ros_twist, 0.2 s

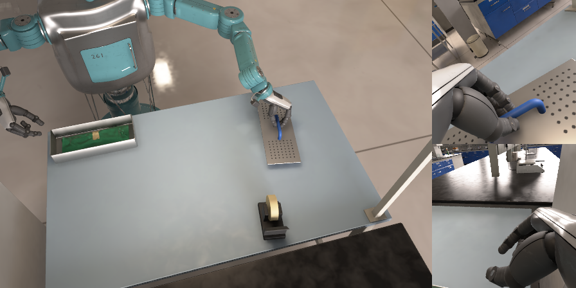R 478 -290 1021, 20 68 -71, 96 -28 0, 14, tips 15 27 125, 15 67 125, 7 44 74. L 679 489 884, 25 -8 -97, -30 -95 0, 6, tips 15 -34 124, 22 -55 125, 4 -54 125. Base. Camera 1350 -39 1935, -53 22 -82, 39 92 -1

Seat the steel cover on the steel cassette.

right_twist: {linear: {x: 0.000, y: 0.000, z: 0.000}, angular: {x: 0.00, y: 0.00, z: 0.00}}
right_gripper: {position: 0.013}
right_thumb: {thumb_x: 0.000, thumb_y: 0.000, thumb_z: 0.000}
right_index: {index_x: 0.000, index_y: 0.000, index_z: 0.000}
right_middle: {middle_x: 0.000, middle_y: 0.000, middle_z: 0.000}
left_twist: {linear: {x: -0.063, y: -0.166, z: 0.129}, angular: {x: 0.05, y: -0.01, z: -0.33}}
left_gripper: {position: 0.000}
left_thumb: {thumb_x: 0.000, thumb_y: 0.000, thumb_z: 0.000}
left_index: {index_x: 0.000, index_y: 0.000, index_z: 0.000}
left_middle: {middle_x: 0.000, middle_y: 0.000, middle_z: 0.000}
cmd_vel: {linear: {x: 0.000, y: 0.000}, angular: {z: 0.00}}
